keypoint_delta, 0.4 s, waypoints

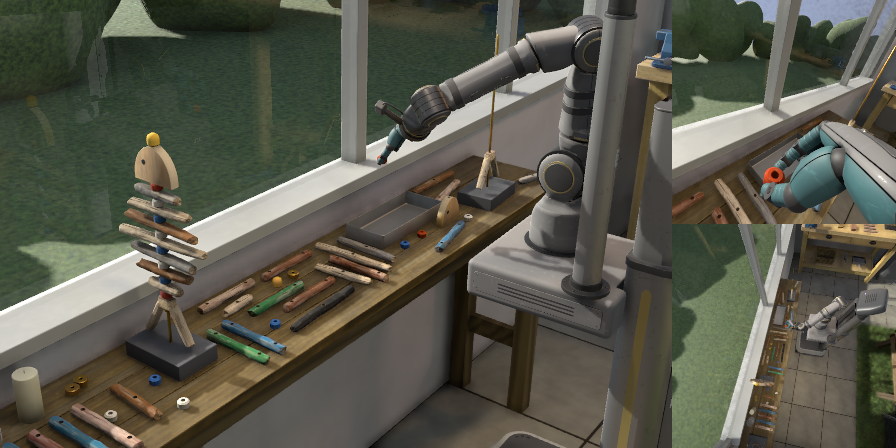R 99 685 1802, -51 85 14, 26 0 96, 9, tips 14 23 105, 14 51 105, 6 38 53. Base. Camera 957, 0 42 91, 100 0 0

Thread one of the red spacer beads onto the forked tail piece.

R533465582510499539514499518t501513497i502488496m500499501 B500500500
